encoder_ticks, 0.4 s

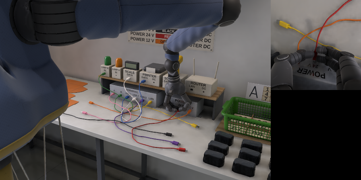R joints 95 45 -122 96 -64 -10 53, 783 -402 34, 10 -15 -98, 5 99 -15, 4, tips 0 -16 158, 15 10 160, -15 12 160. Torso joints 775. Base. Camera -550 -763 662, 85 39 -35, 42 -91 0
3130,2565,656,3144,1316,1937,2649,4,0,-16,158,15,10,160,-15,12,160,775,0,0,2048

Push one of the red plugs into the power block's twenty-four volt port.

3128,2562,657,3135,1318,1940,2644,0,0,-3,151,15,0,154,-15,0,154,775,0,0,2048
